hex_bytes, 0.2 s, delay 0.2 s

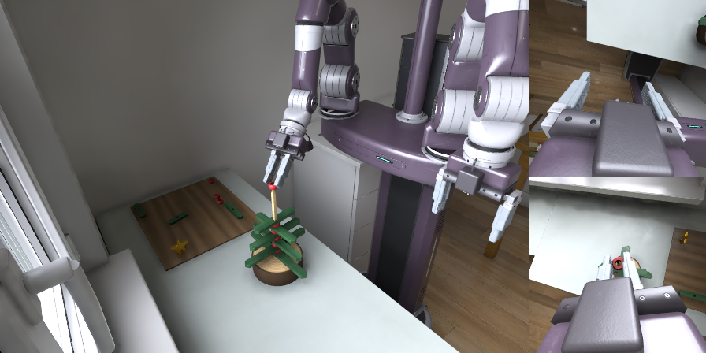R -6 453 719, -39 70 -59, -84 0 55, 21. L 343 408 485, 0 100 0, -58 0 82, 94. Base. Camera 1529, -3 52 85, 100 6 0

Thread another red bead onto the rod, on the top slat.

7717FB87B800800800DA47EF8017FB800800800000800800800
